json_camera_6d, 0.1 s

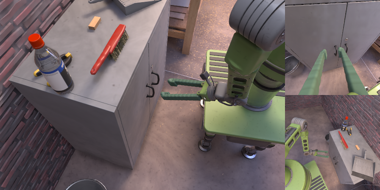R 125 -28 995, -67 -6 74, 47 -80 36, 56. Camera 1550, -4 -53 -85
{"arm": {"position": [0.125, -0.028, 0.995], "rotation": [-0.570, -0.593, -0.568, 0.473, -0.803, 0.363], "gripper": 0.056}}

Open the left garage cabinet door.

{"arm": {"position": [0.123, -0.024, 1.046], "rotation": [-0.558, -0.614, -0.559, 0.461, -0.789, 0.407], "gripper": 0.056}}
